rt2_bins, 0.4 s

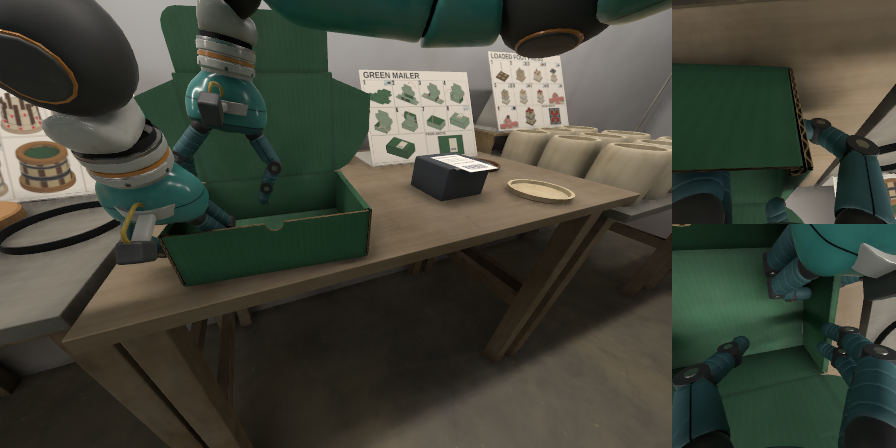R 528 47 863, 2 20 -98, 4 98 20, 76, tips 0 -47 146, 12 48 147, -12 44 147. L 482 103 797, 38 5 -93, 2 100 6, 7, tips 0 12 129, 12 -12 129, -12 -10 129. Base. Head -15 31. Camera 189 -24 993, 83 -22 -51, -26 -97 0

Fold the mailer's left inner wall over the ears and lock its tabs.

0 128 128 128 128 128 128 106 128 128 128 128 127 128 128 128 128 128 128 126 128 128 128 246 128 128 128 128 128 128 128 126 129 128 128 128 128 128
